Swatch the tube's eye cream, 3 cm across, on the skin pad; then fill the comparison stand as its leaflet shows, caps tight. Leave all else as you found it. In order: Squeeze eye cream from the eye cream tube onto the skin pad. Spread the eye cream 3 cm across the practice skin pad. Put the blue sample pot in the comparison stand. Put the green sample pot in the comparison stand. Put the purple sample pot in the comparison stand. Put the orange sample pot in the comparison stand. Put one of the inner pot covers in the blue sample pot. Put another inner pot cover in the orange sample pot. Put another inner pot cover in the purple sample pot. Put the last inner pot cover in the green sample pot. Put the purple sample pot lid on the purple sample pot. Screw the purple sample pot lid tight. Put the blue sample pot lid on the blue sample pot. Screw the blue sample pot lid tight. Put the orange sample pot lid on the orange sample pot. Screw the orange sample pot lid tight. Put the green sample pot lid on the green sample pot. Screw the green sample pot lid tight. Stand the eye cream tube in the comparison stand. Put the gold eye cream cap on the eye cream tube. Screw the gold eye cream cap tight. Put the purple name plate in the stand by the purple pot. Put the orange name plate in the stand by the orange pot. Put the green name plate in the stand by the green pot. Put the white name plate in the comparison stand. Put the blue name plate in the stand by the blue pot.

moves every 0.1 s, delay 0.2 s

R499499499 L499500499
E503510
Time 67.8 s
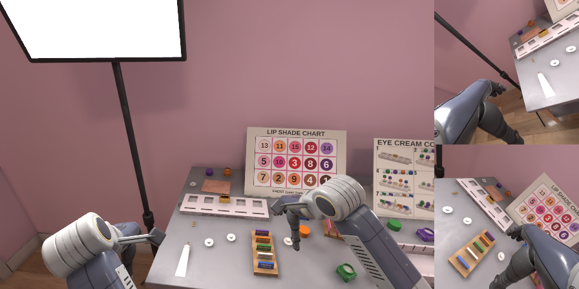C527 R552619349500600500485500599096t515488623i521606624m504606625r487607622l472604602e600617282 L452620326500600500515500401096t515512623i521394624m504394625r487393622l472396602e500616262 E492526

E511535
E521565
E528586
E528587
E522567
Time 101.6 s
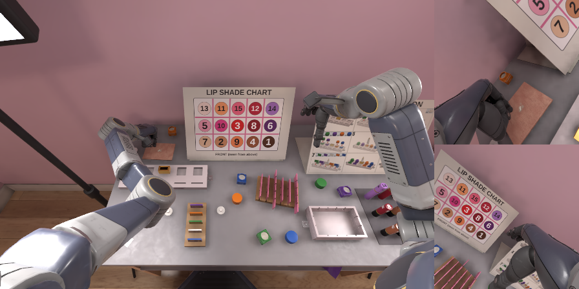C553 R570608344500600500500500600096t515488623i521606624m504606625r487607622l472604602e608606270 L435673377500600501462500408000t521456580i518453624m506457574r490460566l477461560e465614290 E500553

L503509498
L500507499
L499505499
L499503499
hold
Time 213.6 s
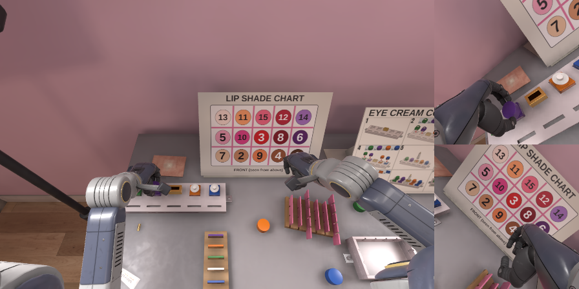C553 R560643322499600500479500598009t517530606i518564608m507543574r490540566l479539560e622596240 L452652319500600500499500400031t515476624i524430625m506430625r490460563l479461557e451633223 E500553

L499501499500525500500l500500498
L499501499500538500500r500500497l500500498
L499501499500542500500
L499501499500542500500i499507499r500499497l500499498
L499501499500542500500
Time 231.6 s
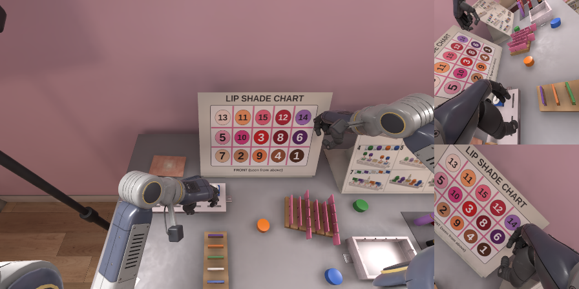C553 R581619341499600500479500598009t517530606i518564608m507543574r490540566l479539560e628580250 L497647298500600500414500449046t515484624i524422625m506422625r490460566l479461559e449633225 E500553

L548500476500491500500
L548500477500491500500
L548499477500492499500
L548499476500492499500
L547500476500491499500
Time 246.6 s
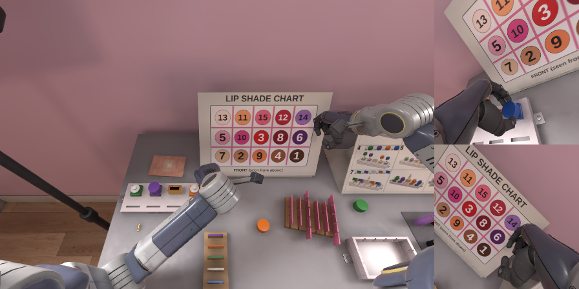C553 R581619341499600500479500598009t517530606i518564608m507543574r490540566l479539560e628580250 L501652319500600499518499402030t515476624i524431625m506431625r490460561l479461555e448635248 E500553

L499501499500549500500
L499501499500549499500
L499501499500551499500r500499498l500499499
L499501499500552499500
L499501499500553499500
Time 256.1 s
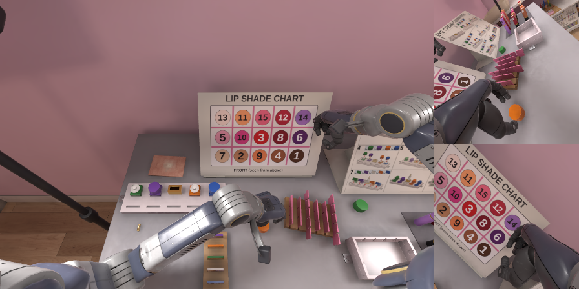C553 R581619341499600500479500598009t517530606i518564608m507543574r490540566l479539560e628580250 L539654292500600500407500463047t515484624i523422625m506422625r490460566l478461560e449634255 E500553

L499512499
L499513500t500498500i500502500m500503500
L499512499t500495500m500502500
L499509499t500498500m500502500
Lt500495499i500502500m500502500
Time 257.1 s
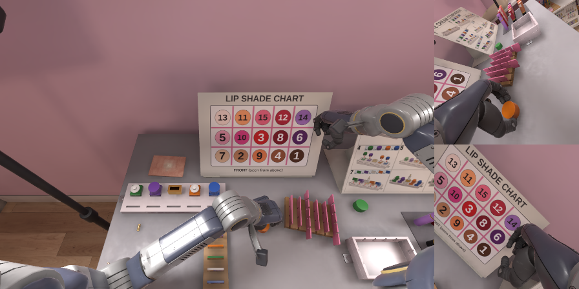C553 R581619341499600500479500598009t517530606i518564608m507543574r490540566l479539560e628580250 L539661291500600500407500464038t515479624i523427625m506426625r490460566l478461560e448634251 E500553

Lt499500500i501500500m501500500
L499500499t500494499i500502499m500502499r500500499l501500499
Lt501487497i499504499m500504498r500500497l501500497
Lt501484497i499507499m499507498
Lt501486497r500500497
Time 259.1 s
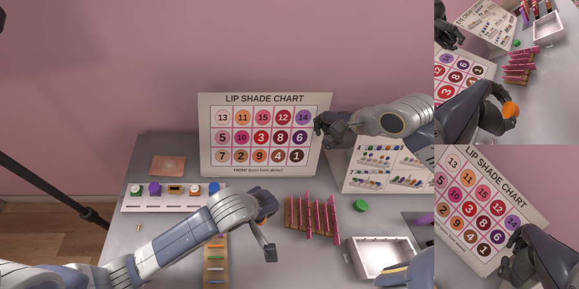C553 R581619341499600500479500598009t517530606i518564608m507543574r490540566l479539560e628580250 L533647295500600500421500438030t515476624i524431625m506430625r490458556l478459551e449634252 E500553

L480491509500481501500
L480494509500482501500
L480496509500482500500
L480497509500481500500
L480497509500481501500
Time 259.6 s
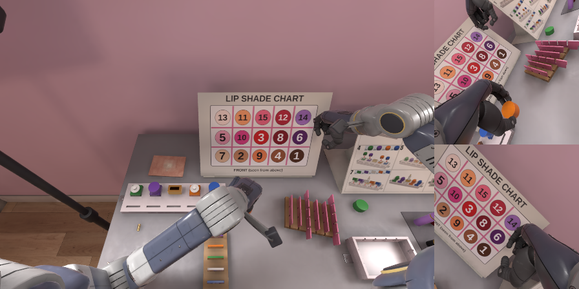C553 R581619341499600500479500598009t517530606i518564608m507543574r490540566l479539560e628580250 L522642300500600500448500415030t515476624i524431625m506430625r490457556l478459551e449634250 E500553

L480498509500481501500
L480499509501482500500
L480500509500482500500
L480500509500481500500t502485497
L480499509500481501500
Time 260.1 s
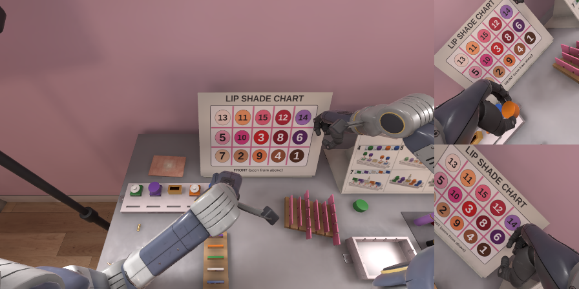C553 R581619341499600500479500598009t517530606i518564608m507543574r490540566l479539560e628580250 L511641305500600500482500402030t515476624i524431625m506430625r490457556l478459551e449634250 E500553

L479500509500482501500
L479500510500482500500
L478500510500481500500
L477500510500481500500e499499508
L475502511500481500500
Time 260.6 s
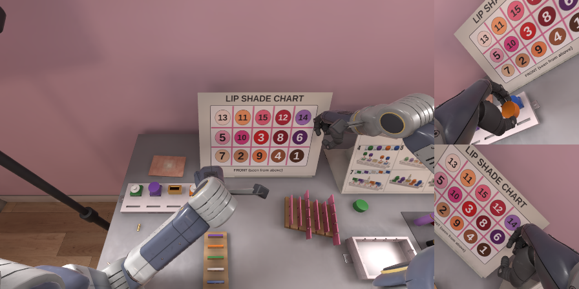C553 R581619341499600500479500598009t517530606i518564608m507543574r490540566l479539560e628580250 L500641311500600500518500402030t516476624i524430625m506431625r490457556l478459551e450634252 E500553

L474503512500482501500
L476505511500484501500
L479508510501486500500
L486511506501490500500
L493512501500494500500
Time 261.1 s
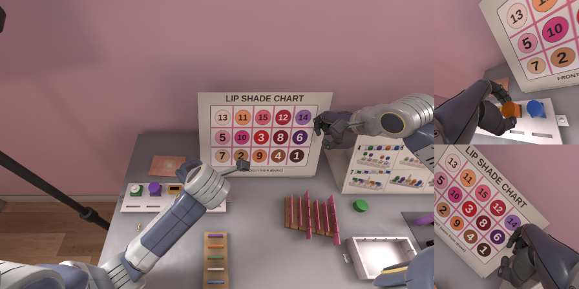C553 R581619341499600500479500598009t517530606i518564608m507543574r490540566l479539560e628580250 L487643318500600500550500413030t516476624i524430625m506431625r490457556l478459551e449634252 E500553

L498508499500497500500
hold
hold
hold
L499500499
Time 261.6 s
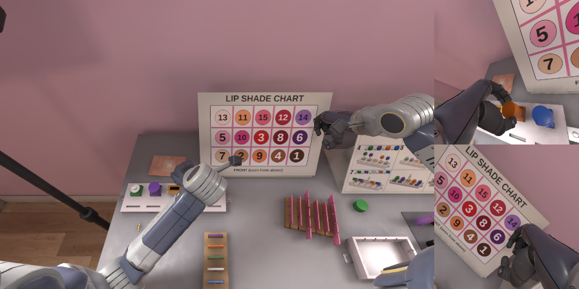C553 R581619341499600500479500598009t517530606i518564608m507543574r490540566l479539560e628580250 L485647319500600500557500418030t516476624i524430625m506431625r490457556l478459551e449634251 E500553

L499502499
L499504499
L498505499
L499505500
L499504500
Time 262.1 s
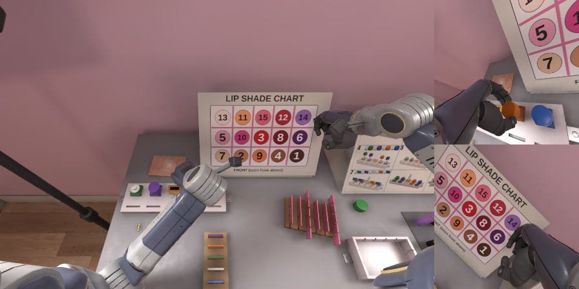C553 R581619341499600500479500598009t517530606i518564608m507543574r490540566l479539560e628580250 L485648319500600500556500417030t516476624i524430625m506431625r490457556l478459551e449634250 E500553

L499504499
L499504499
L499503499
hold
hold
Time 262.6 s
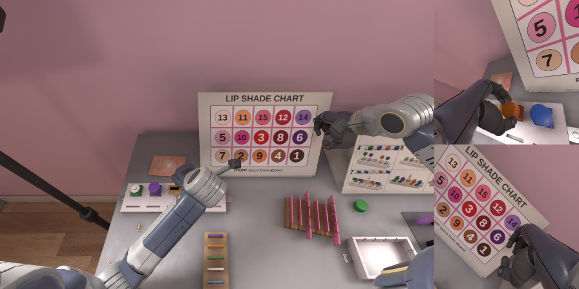C553 R581619341499600500479500598009t517530606i518564608m507543574r490540566l479539560e628580250 L485651319500600500557500418030t516476624i524430625m506431625r490457556l478459551e449635248 E500553

L499501499
L499502499t500485496i499507499
L499503499
L499502499500503500500
L499501499500522500500
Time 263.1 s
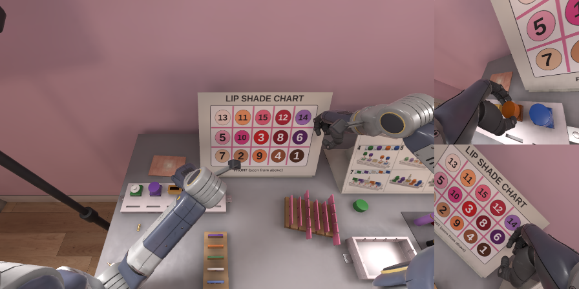C553 R581619341499600500479500598009t517530606i518564608m507543574r490540566l479539560e628580250 L485652319500600500556500417030t516476624i524430625m506430625r490457556l478459551e448635247 E500553

L499501499500543500500
L499500499500549500500
L499500499501548499500
L499501499501548499500t501486496
L499500499501548500500
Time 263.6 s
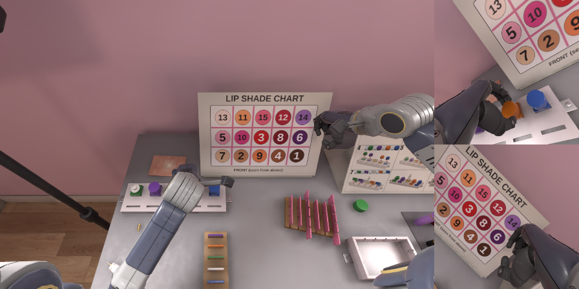C553 R581619341499600500479500598009t517530606i518564608m507543574r490540566l479539560e628580250 L485652319499600499499499400030t516476624i524430625m506430625r490457556l478459551e449634231 E500553

L499500499500549500500
L499500500500551500500
L499500500500553499500
L499500500500554499500
L499500499500554500500
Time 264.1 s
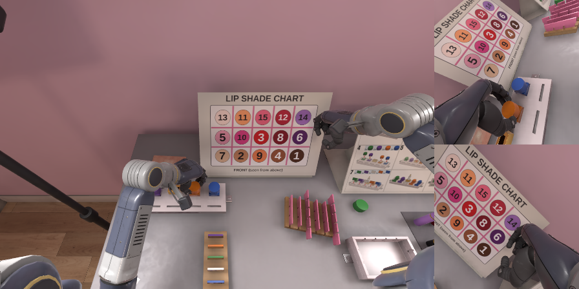C553 R581619341499600500479500598009t517530606i518564608m507543574r490540566l479539560e628580250 L485652319499600500419499442030t516476624i523431625m506431625r490457556l478459551e449635242 E500553

L499500499500553500500
L499500500500553500500
L500500500500554500500e485481551
L499500499499541500500t499493499i500503499m500503499e483482540
L498500499499518501500t499500500i499500500m500499500
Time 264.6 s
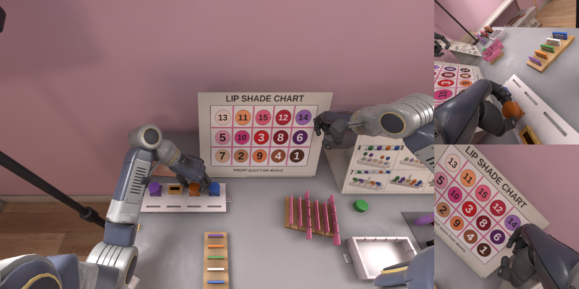C553 R581619341499600500479500598009t517530606i518564608m507543574r490540566l479539560e628580250 L485652319501600501408500539030t517476624i524431625m506431625r490457556l478459551e442629268 E500553

L499500499500502501500t500502500i500499500m500498500e494497505
L499500499500496500500t500503500i500497500m500497500e494499500
L499499499500484500500t500503500i500496500m500496500e496505488
L499499499500465500500t500503500i500496500
L499500499500452500500i500497500m500497500r500502502l500501502
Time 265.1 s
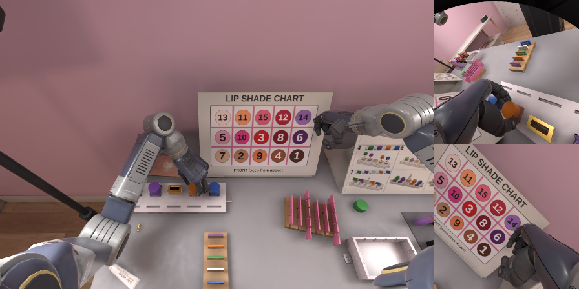C553 R581619341499600500479500598009t517530606i518564608m507543574r490540566l479539560e628580250 L485652319500600500418500557036t517479624i524428625m506428625r490457556l478459551e438627271 E500553

L499500498500449500500t499502500r500501504l500501503
L499499498501449500500r500502507l501503504
L500499499501449500500r500501506l501501505
L500500499500448500500r500501503
L500500499500448501500r500500502l500500503
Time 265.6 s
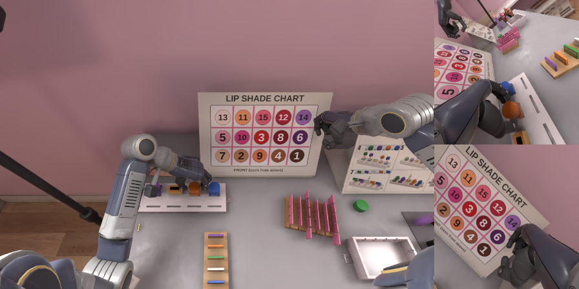C553 R581619341499600500479500598009t517530606i518564608m507543574r490540566l479539560e628580250 L484652319500600500405500470042t516482624i524424625m506424625r490459561l479461555e447635245 E500553

L499500499500450501500r500500502
L500500499501452500500l500500502
L501500499501453500500r500500502
L501500499500454501500
L500500499500454501500t499499500i500501500
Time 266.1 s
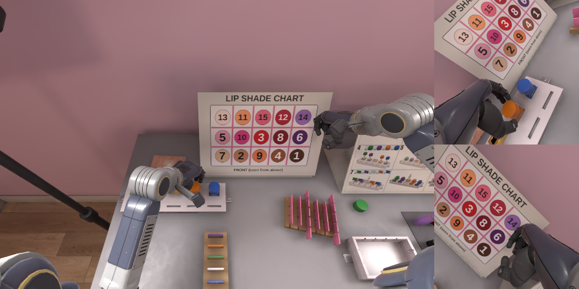C553 R581619341499600500479500598009t517530606i518564608m507543574r490540566l479539560e628580250 L484652319501600499470500404042t516482624i524424625m506424625r490459565l479461559e451634229 E500553

L500500500500452501500t500495500i500503500m500502500
L500499500500454500500t499496500i500504500m500504500
L500499500500470501500t500496500i500505500m500505500
L500500499500489501500t500496500i500505500m500505500
Li500505500m500505500
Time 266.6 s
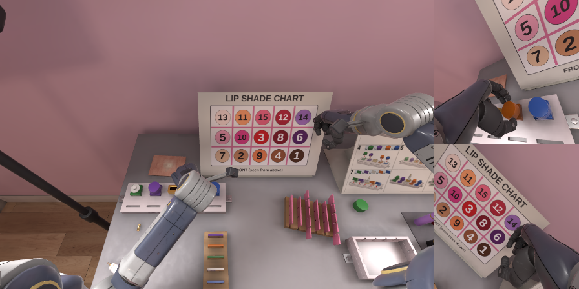C553 R581619341499600500479500598009t517530606i518564608m507543574r490540566l479539560e628580250 L485652319501600501552500415036t515478624i524427625m506427625r490459566l478461559e447634248 E500553

Lt500498500i500501500m500501500
L499500499499501500500t501492499i500503499m500503499r500500498l500500499
Lt501487497i499505498m500505498r500500497l501500497
Lt501486497i499506499
Lt501485497i499508499m500508498r500500497
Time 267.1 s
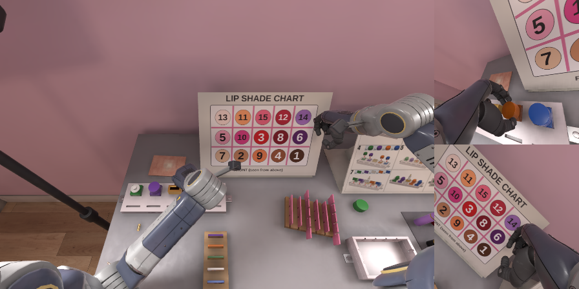C553 R581619341499600500479500598009t517530606i518564608m507543574r490540566l479539560e628580250 L485652319500600500556500417032t515477625i524430625m506430625r490459565l478461559e447634249 E500553

L499500499500503500500r500500497l501499498
L499500499500521500500i499508498l501500498
L499501498500541500500r500500497l500500498
L499501498500548499500t501485496l500500498
L499501498500547499500
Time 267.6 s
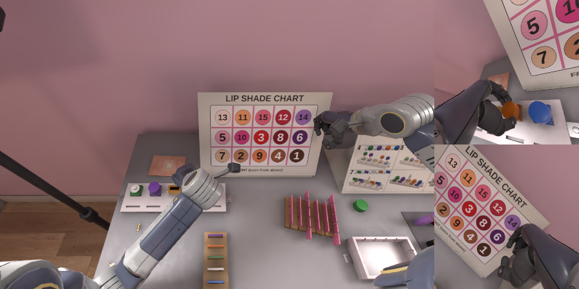C553 R581619341499600500479500598009t517530606i518564608m507543574r490540566l479539560e628580250 L485652319500600499536499407030t515476625i524431626m507431625r490460561l479460555e448635238 E500553

L499501499501547500500r500499497l500499498
L499501499501548500500
L498501499500549499500
L498501499500551499500r499499499l500499499
L499501500500553499500
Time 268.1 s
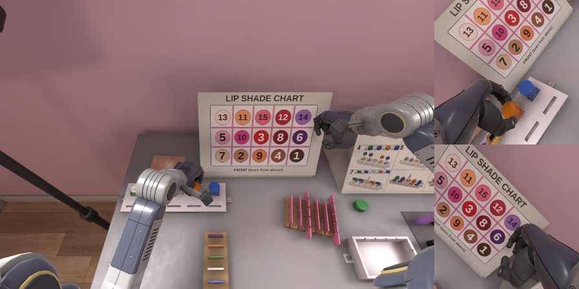C553 R581619341499600500479500598009t517530606i518564608m507543574r490540566l479539560e628580250 L485653319499600500448499414030t515476624i524431625m507431625r490459557l479460552e451635233 E500553

L499501500500554500500
L499501500500554500500
L499501500499553500500
L499500499499553500500
L499500500499553500500e483480551
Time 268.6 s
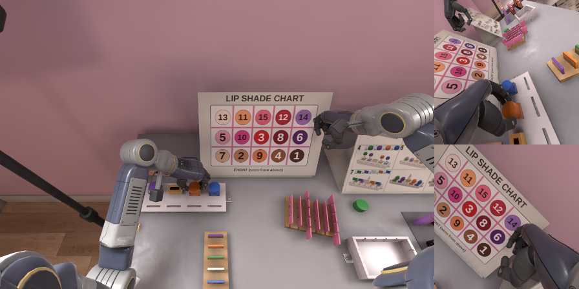C553 R581619341499600500479500598009t517530606i518564608m507543574r490540566l479539560e628580250 L485653319500600501400500498030t516476624i524431625m507431625r490458556l478459551e443632258 E500553

L499500500499543500500t499492498i500504499m500504499e482479543
L498500500500521500500t500499500i500501500m500501500
L498500499500503500500t500501500i500499500m500499500e492495506
L498500499500496500500t500503500i500497500m500497500e492498500
L499500499500486500500t500503500i500496500m500496500e496504490
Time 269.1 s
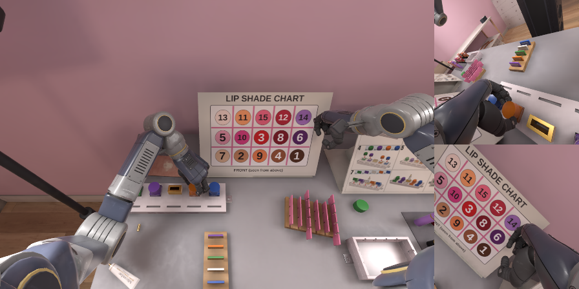C553 R581619341499600500479500598009t517530606i518564608m507543574r490540566l479539560e628580249 L485653319500600500421500562032t516477624i524430625m507430626r490458556l478459551e436625274 E500553

L499500499500467500500t500504500i500495500m500495500r500501502l500501501
L499500499500453500500t499503500r500501504
L499499498500449500500l501502505
L500499498500449500500r500501506l500500504
L500499499500448500500l500501503
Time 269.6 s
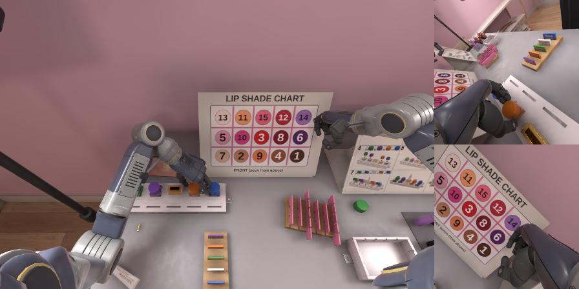C553 R581619341499600500479500598009t517530606i518564608m507543574r490540566l479539560e628580249 L485653319500600500401500511042t516482624i524425625m507425626r490459559l478460552e439632256 E500553

L499500499500448501500r500500504l500500502
L499500499500449501500r500500502
L500500498501450500500r500500502l501500502
L500500498501452500500
L500500499500454501500l500500502
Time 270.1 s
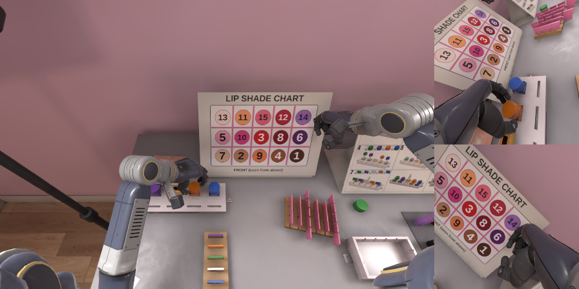C553 R581619341499600500479500598009t517530606i518564608m507543574r490540566l479539560e628580250 L484653319500600499436499423043t515482624i524424625m507424626r490460565l478461557e452634231 E500553

L501500500500455501500l500500501
L501500500500455501500t500497500i500503500m500502500
L501500499500454500500t500495500
L500500499500454500500t500498500m500503500
L499500500500466501500t500496500i500505500m500506500
